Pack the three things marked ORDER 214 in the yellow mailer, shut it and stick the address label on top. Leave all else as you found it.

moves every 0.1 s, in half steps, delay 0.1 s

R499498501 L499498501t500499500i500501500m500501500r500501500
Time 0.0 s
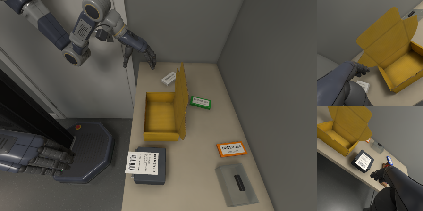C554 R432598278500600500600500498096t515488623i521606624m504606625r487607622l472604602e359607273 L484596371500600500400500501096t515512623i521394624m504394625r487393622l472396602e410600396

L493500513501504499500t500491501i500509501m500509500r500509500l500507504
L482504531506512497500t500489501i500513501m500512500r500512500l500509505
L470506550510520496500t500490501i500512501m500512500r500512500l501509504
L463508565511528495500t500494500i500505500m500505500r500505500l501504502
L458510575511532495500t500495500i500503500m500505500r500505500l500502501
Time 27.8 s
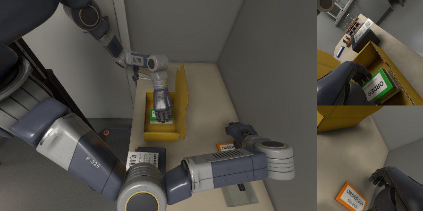C554 R580631302534594504487500599072t515503625i521590625m504591625r488591622l472592608e496587257 L509644341517599500500500600050t515487624i521422626m504422626r488422621l472426609e456622420

hold
hold
hold
R501516501 Lt500490499i500505499m500503499r500501500
R504534502 Lt499500500i500501500m500501500r500501500
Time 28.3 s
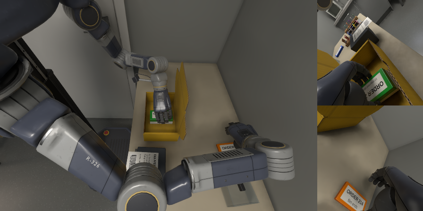C554 R580632302534594504487500599072t515503625i521590625m504591625r488591622l472592608e496587257 L509645341517599500500500600050t515487624i521422626m504422626r488422621l472426609e455623419

R506554503 Lt500502500i500498500m500498500r500498500l500498500
R507566504 Lt500502500i500497500m500497500r500497500l500497500
R507560504 L497494500t500503500i500496500m500496500r500495500l500495500
R506546503 L496482501t500507500i500492500m500492500r500492500l500488500
R501532501 L493452501t500508500i500490500m500490500r500490500l500485499
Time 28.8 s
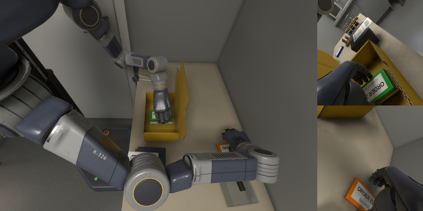C554 R583647303534594504487500599072t515503625i521590625m504591625r488591622l472592608e497590263 L509644341517599500500500600057t515491625i521418626m504418626r488418621l472422610e455623419

R500520500 L493424504500498500500t500505500i500493500
L489418524499492501500e535476522
L487428548496484501500m500499500
L489454573493474504500
L489476590491470505500
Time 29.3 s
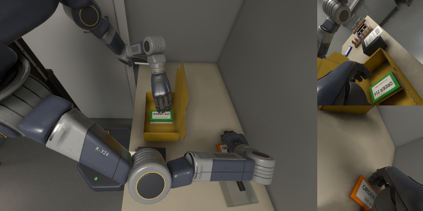C554 R583651303534594504487500599072t515503625i521591625m504591625r488591622l472592608e498590266 L507626349517599499491503600072t515497625i521410626m504409626r487409621l472408608e461619424

L487484594491468505500
L487486594490468504500
R497500500 L490488595490468504500
L490486595491466505500
L489486596491466505500
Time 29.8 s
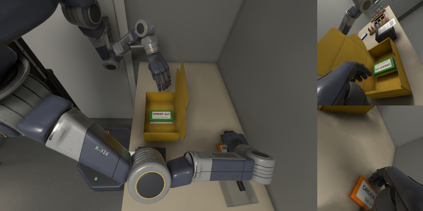C554 R583651303534594504487500599072t515503625i521590625m504591625r488591622l472592608e498590267 L504621375514599494460511591072t515497625i521410626m504409626r487409621l472408608e439626419

L489488596493468504500e468504489
L489488596493468504500
L488488592491470505500
L491490575493476504500
Ri501500500 L494492555494482503500
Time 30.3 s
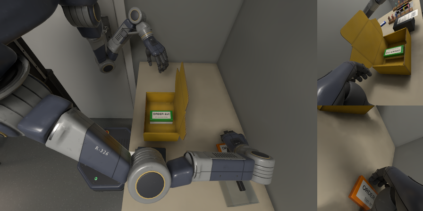C554 R583651303534594504487500599072t515503625i521590625m504591625r488591622l472592608e498590267 L501618400512599489435517574072t515497625i521410626m504409626r487409621l472408608e430627416

L495496530499488501500
hold
Ri501500500
hold
hold
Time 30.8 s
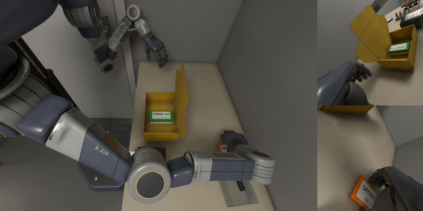C554 R583651303534594504487500599072t515503625i521590625m504591625r488591622l472592608e498590267 L501617405513599488430517569072t515497625i521410626m504409626r488409621l472408608e429627416

hold
Rt500508500i500491500m500492500r500492500l500492501
Rt500511500i500488500m500488500r500488500l500488501
Rt500511500i500488500m500488500r500488500l500488500
Rt500500499i500499500m500499500r500495500l500497500
Rt500505500i500498500m500501500r500497500l500499500
R499500499t500512499i500495500m500499499
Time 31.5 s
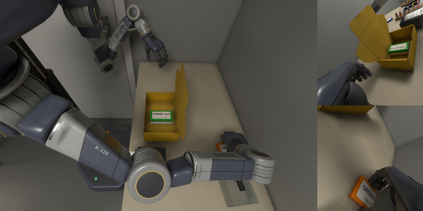C554 R583651303534594505487500599056t515511624i521582625m504581625r488579622l473579609e498590267 L501617405513599488430517569072t515497625i521410626m504409626r488409621l472408608e429627416

Rt501517498i500492499m500496499
Rt501515498
Rt501516498i500488499m500492499r500497500l500497500
Ri500487499
Rr500497500l500497500
Rt501516498
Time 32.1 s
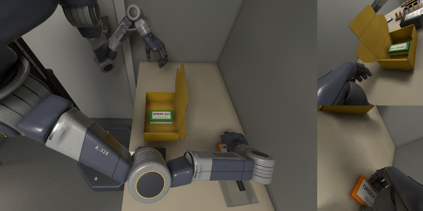C554 R583651303534594504487500599052t515514624i521581625m504581625r488575622l472577609e498590267 L501617405513599488430517569072t515497625i521410626m504409626r488409621l472408608e429627416

hold
R496490498
R494474497
R489448500
R480424505e487492460 L497498500
R470412512m500497500e484492457
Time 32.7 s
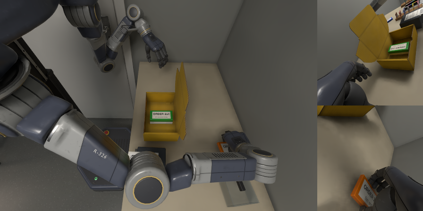C554 R582645303534594504487500599051t515514624i521581625m504578625r488574622l472576609e497590263 L501617405512599488430517569072t515497625i521410626m504409626r487409621l472408608e429627416

R461406520e483492461
R457404524500502500500e485490467
R455404526e489486471
R454404524500502500500e496480476
R454404524e501474480
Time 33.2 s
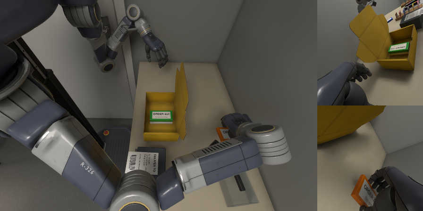C554 R572620308535594503489501599050t515514624i521581625m504578625r488574622l472576609e492588252 L501617405513599488430517569072t515497625i521410626m504409626r488409621l472408608e429627417

R454406524501502501500e505470485
R453408526
R447408525500502500500
R443412527500502500500
R437418527e505470490
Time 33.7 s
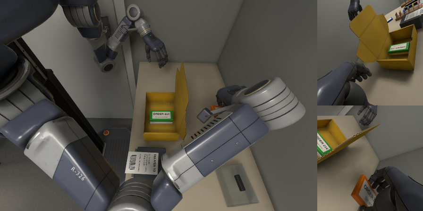C554 R559594315535594503491501600050t515514624i521581625m504578625r488574622l472576609e493580248 L501617405512599488430517569072t515497625i521410626m504409626r487409621l472408608e429627417

R429424526501502501500e505468490
R421432525e502468487
R413442524500502500500
R405456524500504500500
R400470523
